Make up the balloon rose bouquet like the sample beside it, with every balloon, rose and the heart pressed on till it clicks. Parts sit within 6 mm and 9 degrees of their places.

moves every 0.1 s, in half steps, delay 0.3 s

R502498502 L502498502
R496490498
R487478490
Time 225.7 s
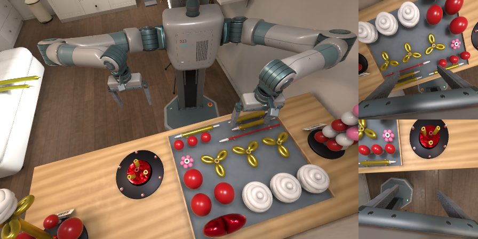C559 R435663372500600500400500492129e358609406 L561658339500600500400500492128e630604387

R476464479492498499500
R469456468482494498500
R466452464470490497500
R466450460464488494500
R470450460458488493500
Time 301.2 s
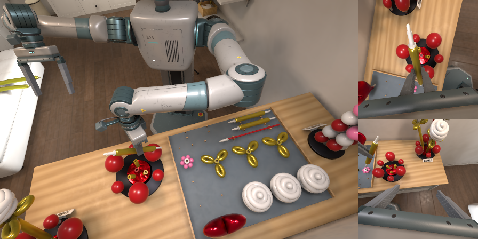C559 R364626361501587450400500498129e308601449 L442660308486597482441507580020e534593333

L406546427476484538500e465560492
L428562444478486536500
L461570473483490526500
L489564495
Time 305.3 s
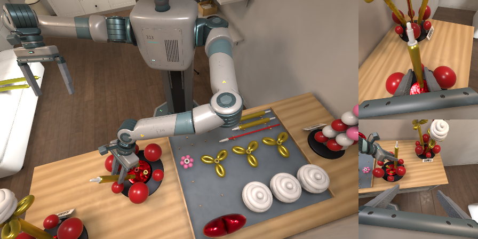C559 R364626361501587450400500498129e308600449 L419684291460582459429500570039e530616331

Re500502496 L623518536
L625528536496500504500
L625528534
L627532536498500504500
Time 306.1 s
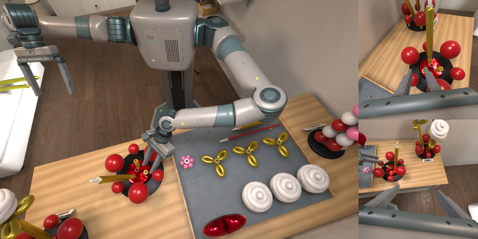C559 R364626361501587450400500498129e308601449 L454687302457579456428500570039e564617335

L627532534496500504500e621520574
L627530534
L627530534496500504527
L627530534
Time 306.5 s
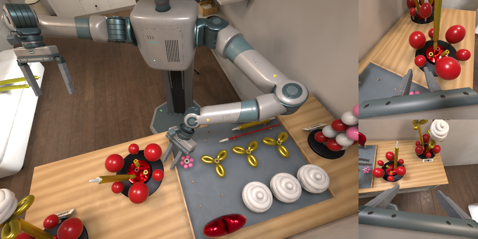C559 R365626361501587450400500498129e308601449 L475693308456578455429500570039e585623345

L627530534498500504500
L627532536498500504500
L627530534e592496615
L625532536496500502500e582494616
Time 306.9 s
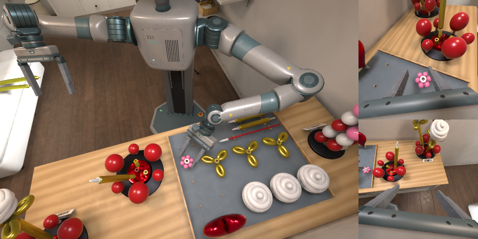C559 R365626361501587450400500498129e308601449 L497698313454576453428500570066e606626360

L625530534496500504500e575486619
L623530534
L619528531498500504500
L598522527
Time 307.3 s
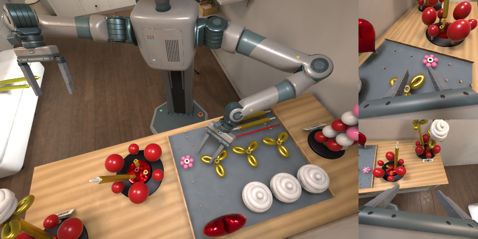C559 R365625361501587450400500498129e308601449 L518704319453574452429500570066e622626380

L574518520498500502500
L543510513
hold
hold
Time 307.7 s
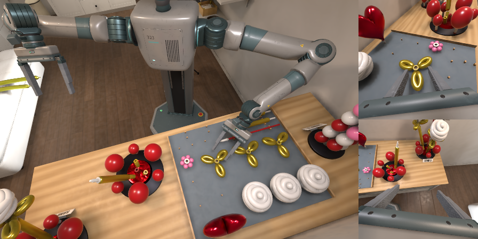C559 R365625361501587450400500498129e308601449 L537708324451572451429500570066e633624400

hold
hold
hold
L498498502
L496498502
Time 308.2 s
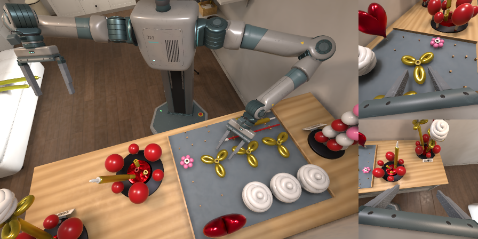C559 R365625361501587450400500498129e308601448 L541710325451572450429500570066e634624405

hold
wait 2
L500510502
L500524502
L500536502
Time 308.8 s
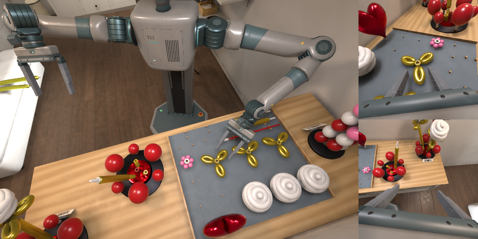C559 R365625361501587450400500498129e308601448 L540710325451572450429500570066e634624404

L500538502
L500528502
L500518502
hold
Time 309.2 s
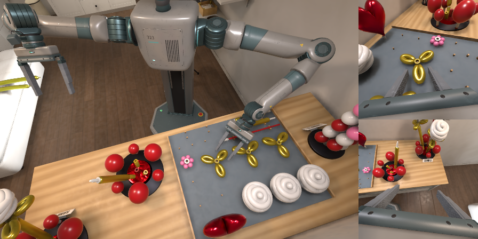C559 R365625361501587450400500498129e308601448 L540714325451572450429500570066e634625403

hold
hold
L500498502500500500473
hold
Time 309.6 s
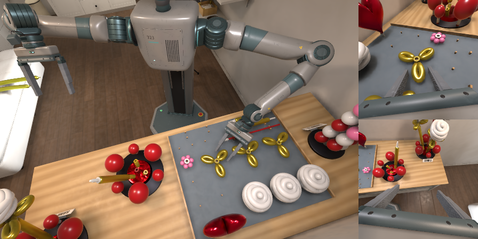C559 R365625361501587450400500498129e308601448 L540717325451572450429500570066e633626401

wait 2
L500494502
L500476502
L500452502
L500416500500498500500
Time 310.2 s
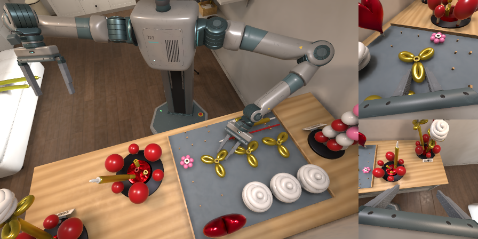C559 R365625361501587450400500498129e308601448 L540717325451572450429500570042e633626401

L496386500500496500500
L486368496500492498500
L470364495500490498500
L451370488500488498500
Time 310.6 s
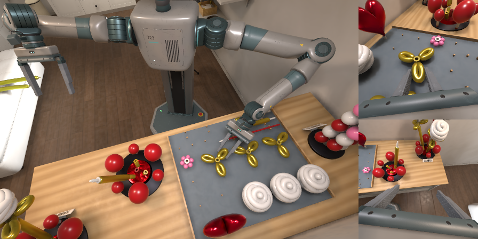C559 R365625360501587450400500498129e308601448 L540711325452572450428500570042e634624404

L434378483502486498500e478472429
L416390477502486498500e459466399
L404400475500486498500e444460375
L392412474500486498500e425456359
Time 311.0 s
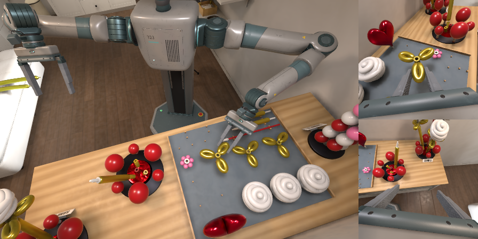C559 R365625361501587450400500498129e308601448 L535686323456573448424501565042e634620403

L385420471500486498500e412448353
L379428470500488498500
L377434468500488498500
L377436468500488498500
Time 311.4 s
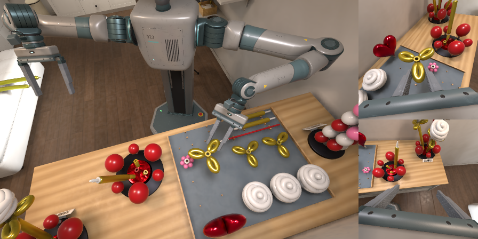C559 R365626360501587450400500498129e308600449 L521671319461574445419501559042e627614387

L377440470500488500500e366440386
L375442470500488500500e360442398
L373448470500488500500e355446409
L371452467500488498500e350454419
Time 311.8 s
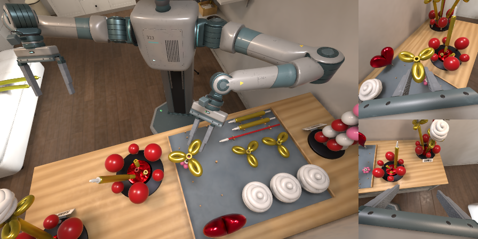C559 R365626360501587450400500498129e308601448 L501660314466575443415502553042e608605363

L371456467500488498500e349456433
L371460467500488498500e347460445
L371462469498488500500e348468455
L369468469498488500500e347476463
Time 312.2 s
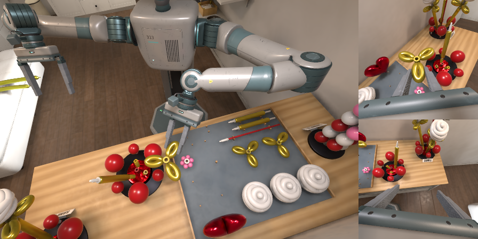C559 R365626361501587450400500498129e308601449 L476650307472576441411502546042e577593343

L367472467498488500500e346480473
L367476467500488500500e345482483
L367478467500490500500
L369480467500490500500
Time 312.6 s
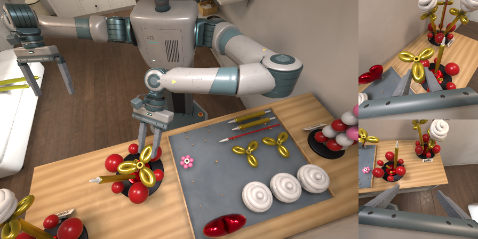C559 R364626361501587450400500498129e308601449 L457645302476576440408503540042e557589338

L369484467500488500500
L369490467500488498500e341504516
L377498470498486498500
L413514484
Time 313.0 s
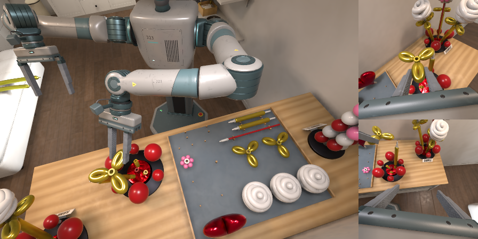C559 R364626361501587450400500498129e308601448 L433641296481577439406504534042e531586335

L458530497498494500500
L494528503498498502500
hold
L506504501
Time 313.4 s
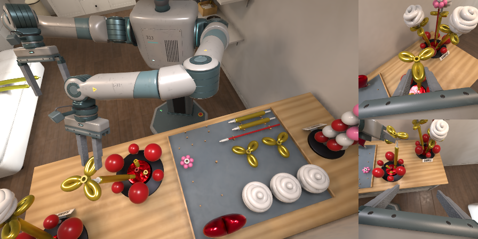C559 R364626361501587450400500498129e308601448 L411642291488577438404506526042e504588339

hold
hold
L505508507
L511518509
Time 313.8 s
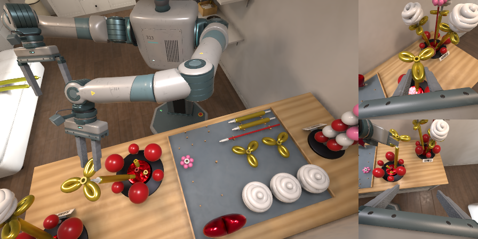C559 R365625360501587450400500498129e308601448 L411645291487577437403505525042e504590338

L513524510502500500500
L511522507
L507518507
L505514507502500496500
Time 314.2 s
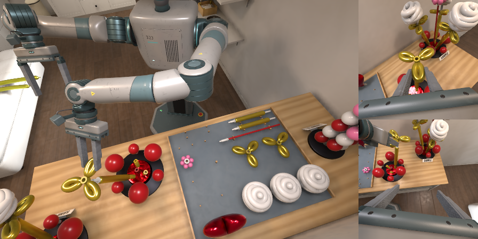C559 R364626361501587450400500498129e308601448 L411646292488577437403505525042e505590338

L504506504509500489500
L504500502520500480500
L500496500527498475500
L500496500529500473500
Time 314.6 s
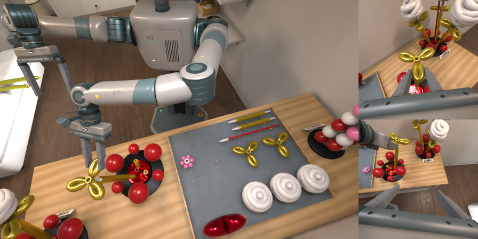C559 R364626361501587450400500498129e308601448 L412650293488577438403505525042e505592337

L500498502523500478500
L502500504516500486500
Le473498511
L504500502504500496500
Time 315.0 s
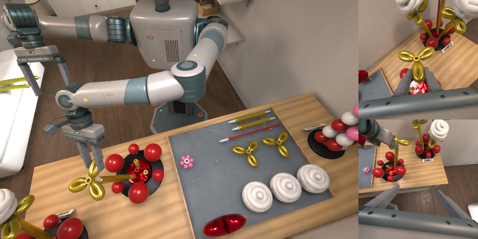C559 R364626361501587450400500498129e308601448 L412650292498586448405514526043e498592340

hold
hold
hold
hold
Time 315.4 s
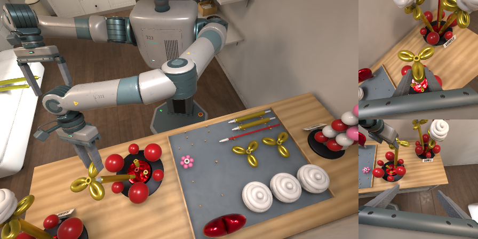C559 R364626361501587450400500498129e308601448 L412650292504589454406518527042e493591342

L504498502
L506504503504498498500
L507514507513496495500
L509522509517496494500
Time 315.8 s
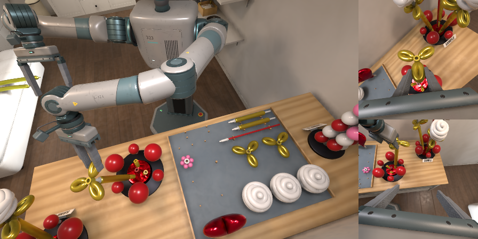C559 R364626361501587450400500498129e308601448 L412650292504589455406519528042e492591342

L509522509515498496500
L508514505
L508508505
L508506505502500500523
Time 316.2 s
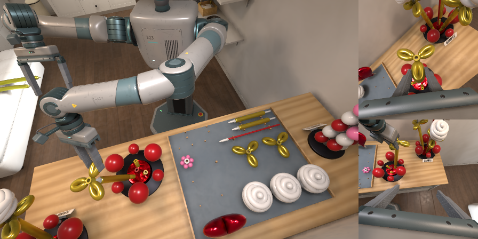C559 R364625361501587450400500498129e308601448 L412652293507591459406519527043e491592342

hold
hold
hold
L502486502
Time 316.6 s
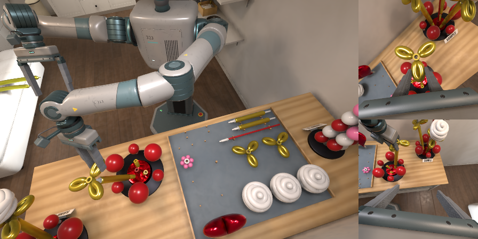C559 R364626361501587450400500498129e308601448 L413654294507592461406519528057e491594342

L504464502
L514436500498492500500
L534410498492482499500
L567412491486470498500e526448505
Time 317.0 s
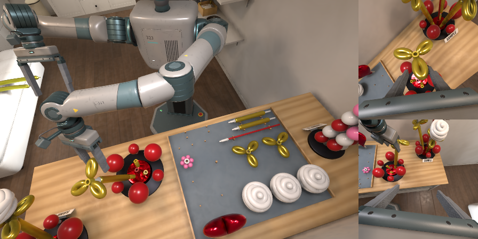C559 R364626361501587450400500498129e308601448 L413653293507592462406519528066e491593342

L604436485480464498500e559450493
L633472481480462498500
L645504478482464498500
L647522478484468498500
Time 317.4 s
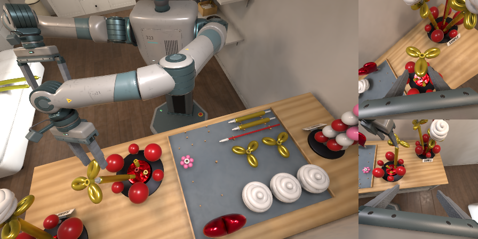C559 R364626361501587450400500498129e308601448 L417642293511591459404520519066e493587343

L643534480484470498500e599508475
L641538482484472498500e597510479
L641540484486472498500e594510484
L643540484486472498540
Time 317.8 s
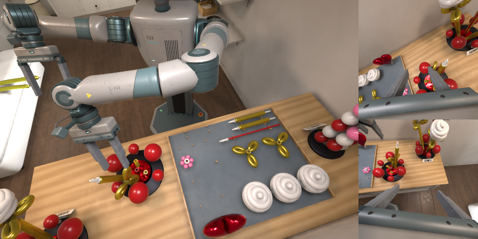C559 R365626361501587450400500498129e308601448 L440640289521586453402522496066e510583339

L643542482486472498540
L643540482486472498540
L641542482486472498530e587524496
L643542484486470496500e585524499
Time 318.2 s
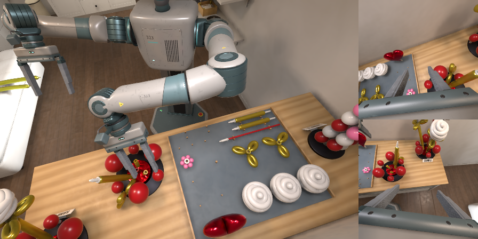C559 R364626361501587450400500498129e308601449 L463647286529581449405521478067e527584336

L643540484486470496500e582524503
L643540484486472498500e584530505
L641540484486472498500e585528510
L641540484486472498500
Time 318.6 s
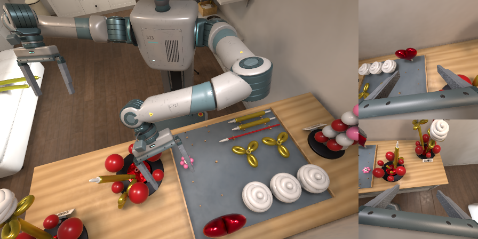C559 R365625360501587450400500498129e308601449 L487654282539576448410519461128e544588335

L643542484486472498500
L643540484484472498500
L643540484484472498500e576534519
L640540486484472498500e570532520
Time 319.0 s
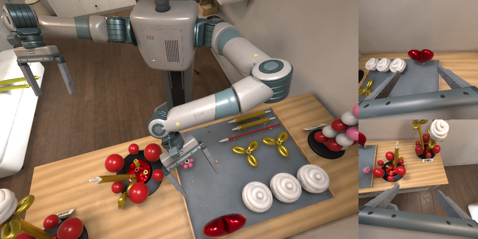C559 R365626361501587450400500498129e308601449 L514662279549571449419516443128e562594337

L640542486486472498500e566530521
L640542486484472498500e566534523
L640544486484472498500e560536523
L638548487484472498500e554538522
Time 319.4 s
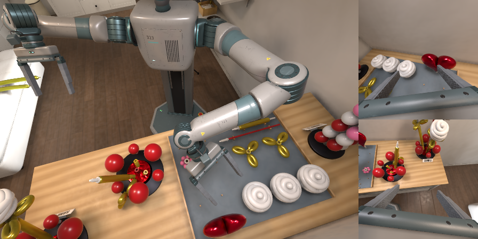C559 R365625361501587450400500498129e308601449 L538669276558566452430510430128e575600341

L634552487484470498500
L610556490486474498500
L571560494490482499500
L532548500
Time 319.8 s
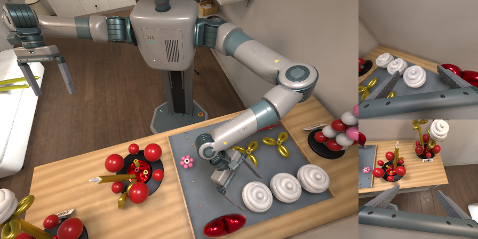C559 R365626361501587450400500498129e308601449 L558676273565562456441505420128e583604344

L510528501
hold
L500500502
hold
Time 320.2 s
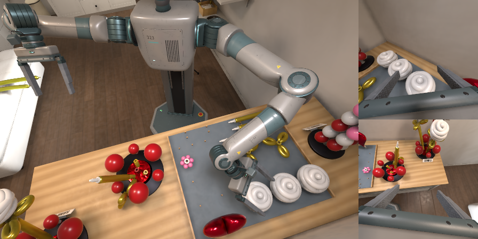C559 R365626360501587450400500498129e308601449 L573687272571559461451500413128e587612346

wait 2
L500516502
L502536502e489518493
L502570502e481536488
L502590500e477546487
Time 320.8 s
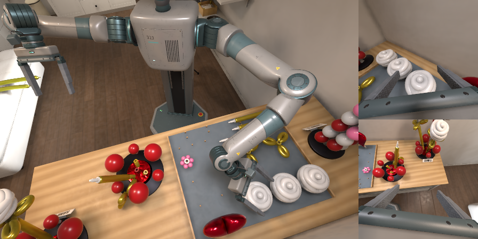C559 R365626361501587450400500498129e308601449 L573687272571559460451500413128e587613346

L500590500e477554487
L502572502e483544492
L500544502e485528492
L502522502
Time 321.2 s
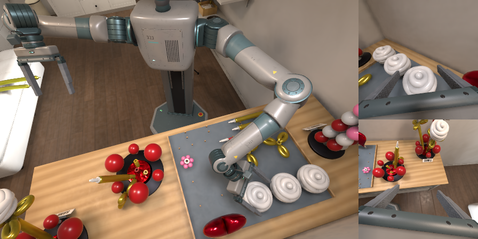C559 R365626361501587450400500498129e308601449 L573697272571559460451500413128e585617344

hold
hold
hold
L502498502500500500483
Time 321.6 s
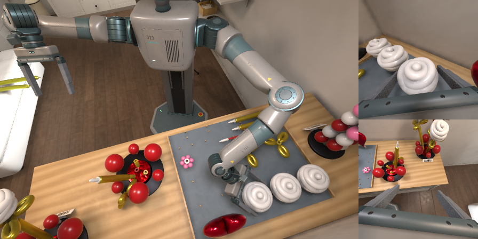C559 R365626361501587450400500498129e308601449 L573707272571558460451500413128e583623343

hold
hold
hold
L500488502
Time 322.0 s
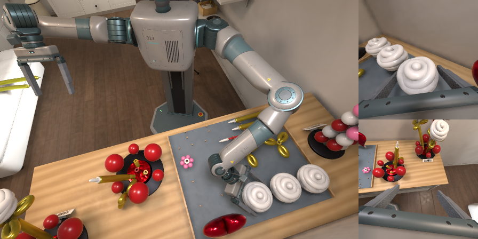C559 R365625361501587450400500498129e308601448 L573707272571559460451500413120e583623343

L500470502
L500438502500504500500
L498404502502508500500e526444515
L490378499504516500500e532428520
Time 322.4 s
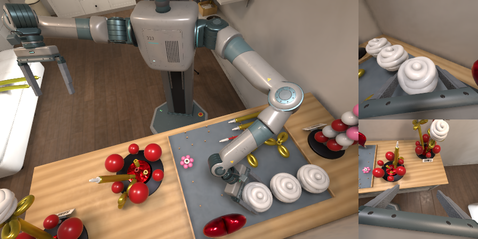C559 R365626360501587450400500498129e308601448 L573706272571558460451500413112e583622343

L474368497506526501500e534420524
L454372497508536501500e528424523
L432382496510540501500e514428518
L410396496510542501500e501436510
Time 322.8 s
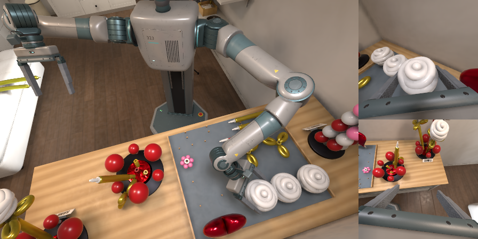C559 R365625361501587450400500498129e308601449 L572691271568559457446501416112e587615346

L394410496510540501500e480444498
L380424497510540501500e465454488
L369438497510538501500e452458481
L365450497510538501500e446464478
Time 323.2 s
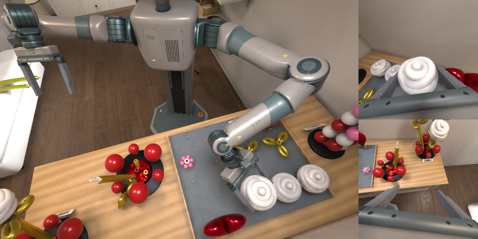C559 R365626361501587450400500498129e308601449 L560671271556562445428505431112e591602349

L363458499508536501500e440468475
L363462499508534501500e436472475
L361462501508534501500e432474474
L361462499508534503500e430474476
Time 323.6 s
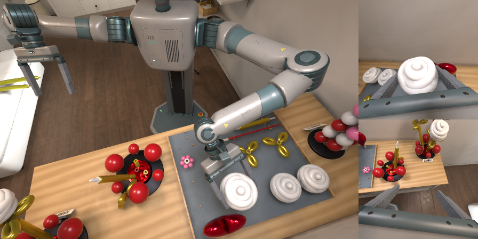C559 R365626361501587450400500498129e308601449 L538661270543566438414508450112e585594347

L361462501508534503500e430476478
L361462501508534503500e430478480
L361462501508536501500e428480482
L361462503508536501500e425480484
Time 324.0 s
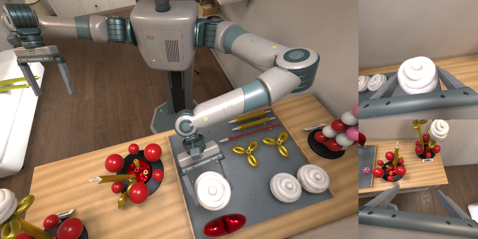C559 R364626361501587450400500498129e308601449 L511654269528570434405510471112e571588342

L361462503508536503500e427482486
L361462503508534503500e423486485
L363462503508534503500e423488487
L363462503508536501500e419492489
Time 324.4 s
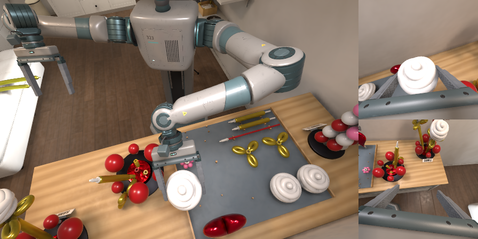C559 R364626361501587450400500498129e308601449 L487648269514573433401510491112e558584339

L363462503508536503500e419494491
L363460505508536503500e414496492
L363460505508534503500e408500494
L363462505506534503500e406500498
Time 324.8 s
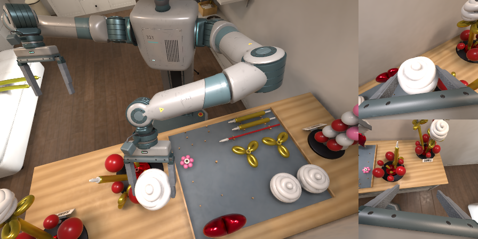C559 R364626361501587450400500498129e308601449 L463642269500577436401510512112e545582338

L363462505506536503500
L363462505506536503500
L362462507508536501500
L362468509508538501500
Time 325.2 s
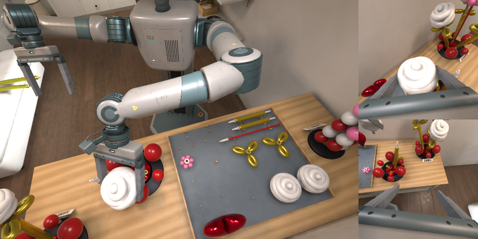C559 R364626361501587450400500498129e308601449 L439636269487580441406508532112e529581337

L362474513508540503500e380524513
L373492516508542503500e394530516
L395516522510544503500e418538513
L433538525508536503500
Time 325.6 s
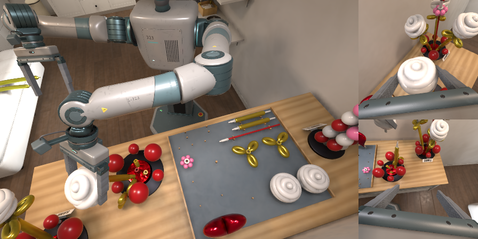C559 R364626361501587450400500498129e308601448 L419631270476582449413506550112e516583338

L473550523504522502500
L500544518
hold
hold
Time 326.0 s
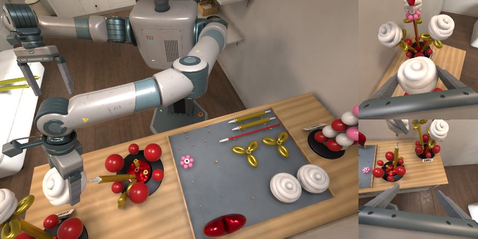C559 R364626361501587450400500498129e308600448 L401635274464585461428501569113e501590339

hold
hold
hold
hold
